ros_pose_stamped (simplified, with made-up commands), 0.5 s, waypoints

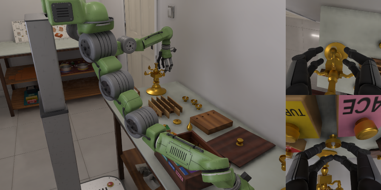R 439 -715 821, 67 -4 -74, 5 100 0, 35, tips 18 -25 146, 18 26 146, -18 7 141, -18 -7 141. L 656 329 940, 1 11 -99, 12 -99 -11, 53, tips 19 35 147, 18 -34 146, -18 -35 146, -18 35 147. Base. Camera -123 -1127 1495, 35 84 -42, 92 -40 -2
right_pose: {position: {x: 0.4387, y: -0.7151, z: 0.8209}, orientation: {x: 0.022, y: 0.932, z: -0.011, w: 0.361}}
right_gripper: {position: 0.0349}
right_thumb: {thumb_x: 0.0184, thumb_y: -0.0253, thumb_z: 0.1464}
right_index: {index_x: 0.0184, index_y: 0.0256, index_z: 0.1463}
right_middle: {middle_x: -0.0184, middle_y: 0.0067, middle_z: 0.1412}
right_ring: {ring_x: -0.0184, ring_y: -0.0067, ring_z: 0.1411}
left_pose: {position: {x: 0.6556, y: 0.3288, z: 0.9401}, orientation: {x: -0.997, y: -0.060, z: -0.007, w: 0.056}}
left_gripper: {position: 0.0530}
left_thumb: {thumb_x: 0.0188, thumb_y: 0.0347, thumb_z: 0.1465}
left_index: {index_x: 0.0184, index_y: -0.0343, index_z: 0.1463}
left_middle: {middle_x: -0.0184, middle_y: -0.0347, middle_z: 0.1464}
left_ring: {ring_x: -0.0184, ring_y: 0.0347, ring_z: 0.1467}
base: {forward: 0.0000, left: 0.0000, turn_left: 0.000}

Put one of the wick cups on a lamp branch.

right_pose: {position: {x: 0.4387, y: -0.6879, z: 0.9029}, orientation: {x: 0.022, y: 0.932, z: -0.011, w: 0.361}}
right_gripper: {position: 0.0205}
right_thumb: {thumb_x: 0.0184, thumb_y: -0.0088, thumb_z: 0.1412}
right_index: {index_x: 0.0184, index_y: 0.0029, index_z: 0.1389}
right_middle: {middle_x: -0.0184, middle_y: 0.0041, middle_z: 0.1403}
right_ring: {ring_x: -0.0184, ring_y: -0.0041, ring_z: 0.1402}
left_pose: {position: {x: 0.6547, y: 0.3306, z: 1.0461}, orientation: {x: -0.999, y: -0.019, z: -0.009, w: 0.047}}
left_gripper: {position: 0.0533}
left_thumb: {thumb_x: 0.0189, thumb_y: 0.0344, thumb_z: 0.1465}
left_index: {index_x: 0.0184, index_y: -0.0348, index_z: 0.1464}
left_middle: {middle_x: -0.0184, middle_y: -0.0352, middle_z: 0.1464}
left_ring: {ring_x: -0.0184, ring_y: 0.0353, ring_z: 0.1468}
base: {forward: 0.0000, left: 0.0002, turn_left: 0.000}
